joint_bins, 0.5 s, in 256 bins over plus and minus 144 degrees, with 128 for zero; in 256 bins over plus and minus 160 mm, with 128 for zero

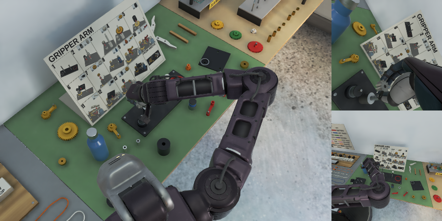R joints 92 61 -101 124 50 -60 41, 486 -182 147, 12 -22 -97, 87 49 0, 18, tips 13 24 104, 20 55 106, 5 55 105, -9 36 47, -19 36 43. Torso joints 610. Base. Camera -56 28 1022, 46 -26 -85, -50 -87 0

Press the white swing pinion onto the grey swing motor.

121 127 127 126 119 131 131 10 128 126 129 128 129 128 128 129 128 128 128 128 128 128 128 128 128 128 128
